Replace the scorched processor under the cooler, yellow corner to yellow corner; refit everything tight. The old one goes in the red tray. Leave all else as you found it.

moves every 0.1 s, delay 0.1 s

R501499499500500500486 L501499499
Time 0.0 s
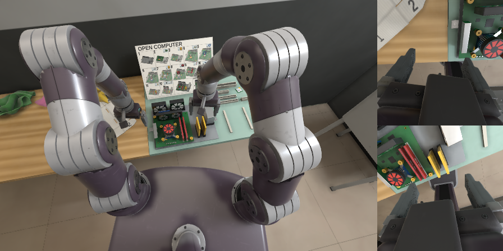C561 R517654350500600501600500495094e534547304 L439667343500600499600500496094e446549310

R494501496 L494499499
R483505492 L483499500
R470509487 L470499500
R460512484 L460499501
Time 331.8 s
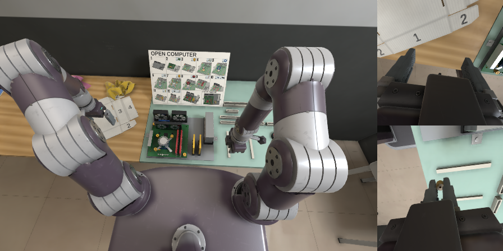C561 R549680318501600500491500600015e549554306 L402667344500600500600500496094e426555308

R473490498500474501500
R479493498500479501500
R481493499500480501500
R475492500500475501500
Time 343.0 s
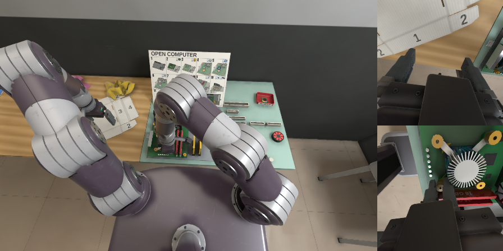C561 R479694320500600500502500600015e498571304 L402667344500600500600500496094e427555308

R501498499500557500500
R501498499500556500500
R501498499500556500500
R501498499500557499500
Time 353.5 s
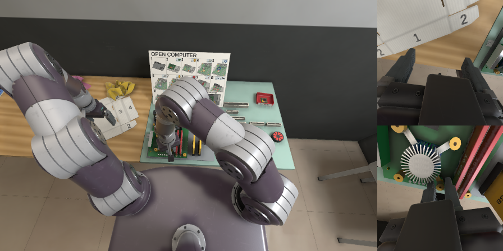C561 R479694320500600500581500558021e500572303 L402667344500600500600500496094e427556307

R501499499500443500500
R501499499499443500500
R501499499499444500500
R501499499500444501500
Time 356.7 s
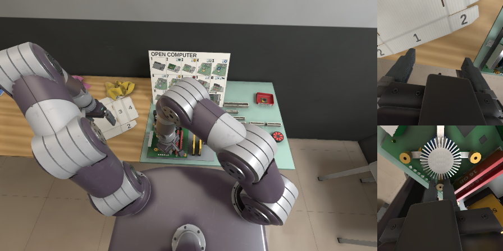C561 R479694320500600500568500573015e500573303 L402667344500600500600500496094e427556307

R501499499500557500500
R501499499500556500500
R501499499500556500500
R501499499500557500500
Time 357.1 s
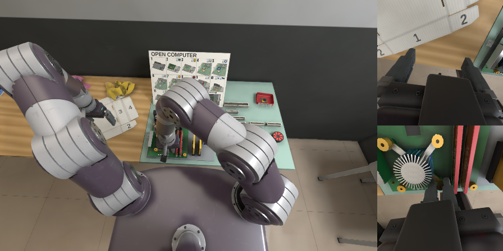C561 R479694320500600500599500488015e500573302 L402667344500600500600500496094e427556307

R501499499500557500500
R501499499500556500500
R501499499500556499500
R501499499500556499500
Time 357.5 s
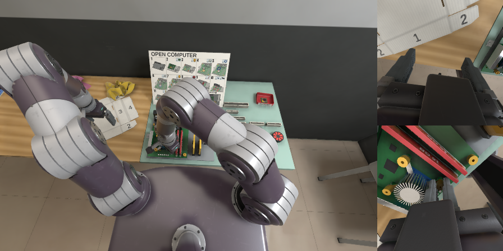C561 R479694320500600500557500418015e500573303 L402667344500600500600500496094e427556308

R501499499501557499500
R501499499501557500500
R501499499500556500500
R501499499500552500500
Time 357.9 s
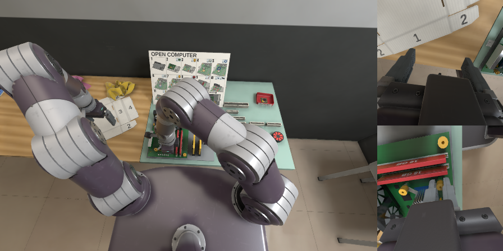C561 R479694320500600500487500401015e500573302 L402668344500600500600500496094e427556307

R501499499500533500500
R501499499500513500500
hold
hold
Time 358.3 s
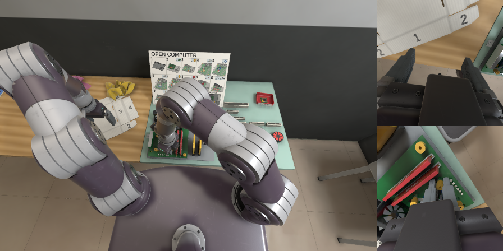C561 R479694320500600500449500414015e500573302 L402667344500600500600500496094e427556308

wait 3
R501500499
hold
hold
R501500499500495500510
R501500499500487500506
R501500499500470500500
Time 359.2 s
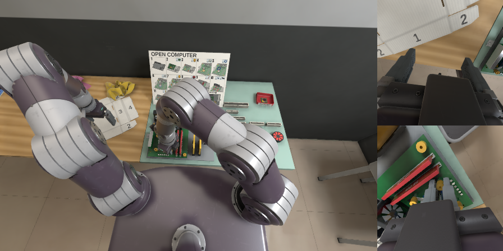C561 R479694320500600500457500410021e500573302 L402668344500600500600500496094e427556308

R501499499500454500500
R501499499500446500500
R501499499500444501500
R500499499500443501500
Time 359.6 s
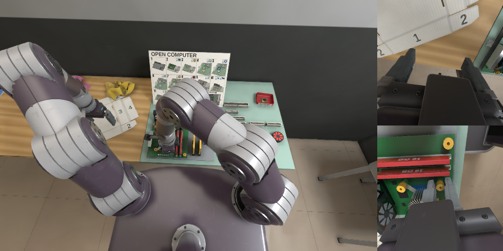C561 R479694320500600500520500402021e500573302 L402667344500600500600500496094e427556308

R501499499500443500500
R501499499500444500500
R501499499499444500500
R501500499499444500500
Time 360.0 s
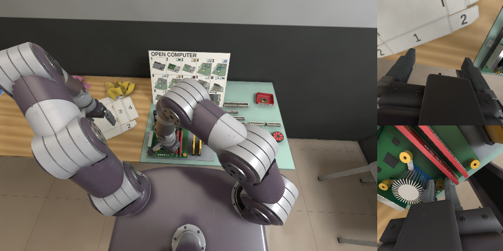C561 R479694320500600500586500449021e500573302 L402667344500600500600500496094e427556308

R501500499500444500500
R501499499500443500500
R501499499500443500500
R501499499500444501500
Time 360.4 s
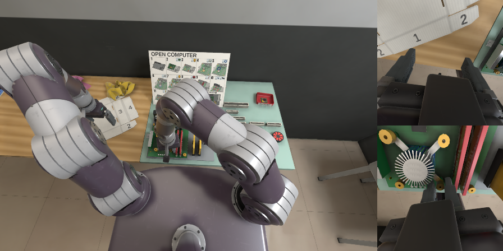C561 R479694320500600500595500530021e500573302 L402667344500600500600500496094e427556307

R501499499500444501500
R501499499500443500500
R501499499500443500500
R501500499500444500500
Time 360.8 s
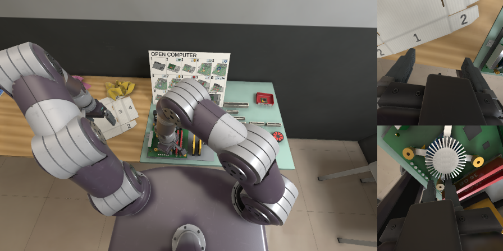C561 R479694320500600500532500595021e500573302 L402667344500600500600500496094e427556307

R501499500500444500500
R501499499500444500500
R501499499500444500500
R501499499500443500500
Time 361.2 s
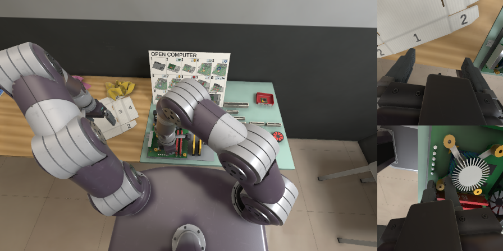C561 R479694320500600500451500587021e500573302 L402667344500600500600500496094e427556307

R500499499500443500500
R500499499500444501500
R501500499500444501500
R501499499500443500500
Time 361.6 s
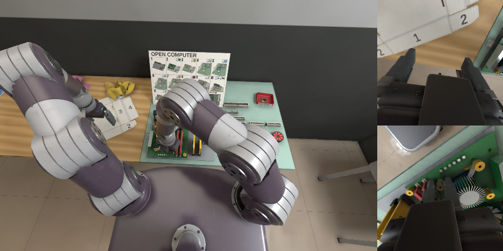C561 R479694320500600500402500522021e501573302 L402668344500600500600500496094e427556308

R501499500500448500479
R501499500500472500500
R501499499500499500500
R501499499500525500500
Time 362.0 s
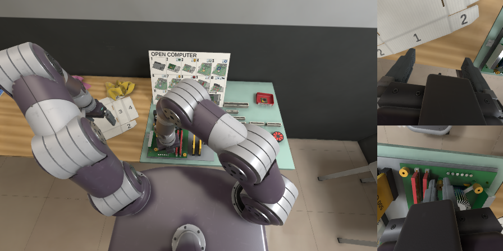C561 R479694320500600500402500479014e501573302 L402667344500600500600500496094e427556308

R501499499501543500500
R501499499501551500500
R501499499500551500500
R501499499500551500500
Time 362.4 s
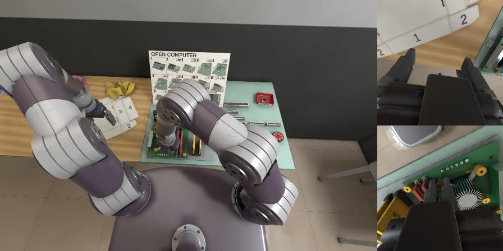C561 R479694320500600500411500546014e501573302 L402667344500600500600500496094e427556308

R501499499500551500500
R501499499500551500500
R501499499500552500500
R501499499500552499500
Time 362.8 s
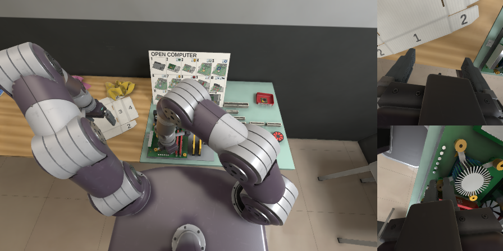C561 R479694320499600500459500591014e501573302 L402667344500600500600500496094e427556307

R501499499500551499500
R501499499500551500500
R501499499500552500500
R501499499500552500500
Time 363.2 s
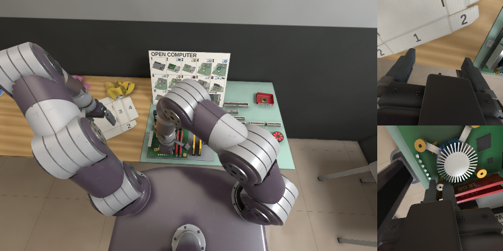C561 R479694320500600500542500591014e501573302 L402668344500600500600500496094e427556307

R501499499500551500500
R501499499501552500500
R501499499501552500500
R501499499500552500500
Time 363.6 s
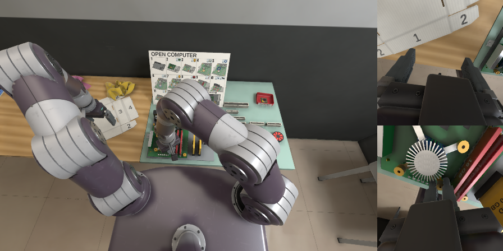C561 R479694320500600500589500546014e501573302 L402667344500600500600500496094e427556308

R501499499500553500500
R501499499500553500500
R501499499501552500500
R501499499501552500500
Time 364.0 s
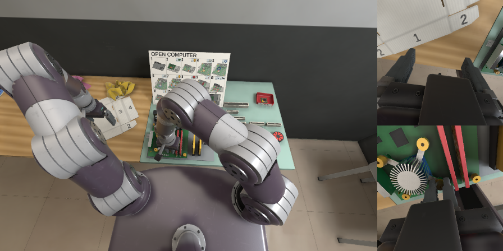C561 R479694320500600500596500472014e501573302 L402668344500600500600500496094e427556307

R501499499500549500500
R501499499500531500500
R501499499500512500500
hold
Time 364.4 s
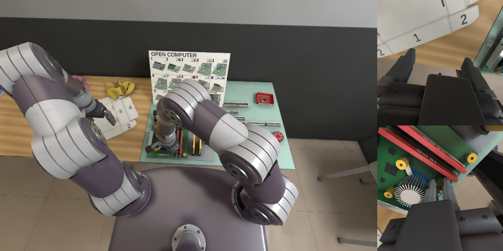C561 R479694320500600500567500426015e501573302 L402667344500600500600500496094e427556307

hold
R501499499500522500500
R501499499500541500500
R501499499500532500500
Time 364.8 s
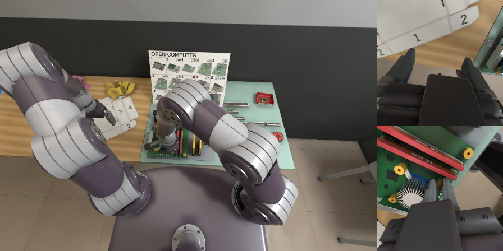C561 R479694320500600500549500413014e501573302 L402667344500600500600500496094e427556307

hold
hold
hold
R501499499500501500510
R501499499500501500507
